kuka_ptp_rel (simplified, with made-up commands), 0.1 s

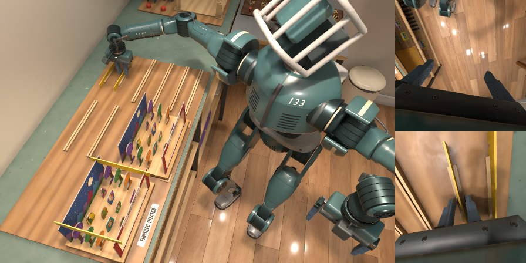R joints 122 113 -123 71 -101 84 -65, 187 -721 38, -1 0 -100, 46 -89 0, 24. L joints 123 71 -92 114 -67 112 -133, 350 327 327, 0 0 -100, 0 100 0, 110. Torso joints 374. Base. Camera 754 224 1046, -45 -37 -81, -68 74 4

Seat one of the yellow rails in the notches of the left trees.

R: PTP_REL {A1 -0.05, A2 0.00, A3 0.02, A4 0.02, A5 0.02, A6 -0.02, A7 0.01}
R: GRIP(0.0)
